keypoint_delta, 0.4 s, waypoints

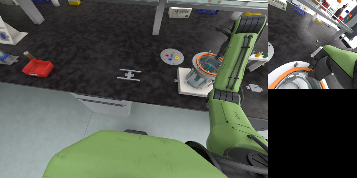R 485 404 442, 0 100 -5, 79 3 61, 3, tips 14 36 125, 22 53 125, 7 54 125, -10 43 55. Base. Camera 1424, 0 87 49, 100 0 0

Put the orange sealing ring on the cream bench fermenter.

R500500500494499495506500506t500495500i500505500m500504500r500499501 B500500500
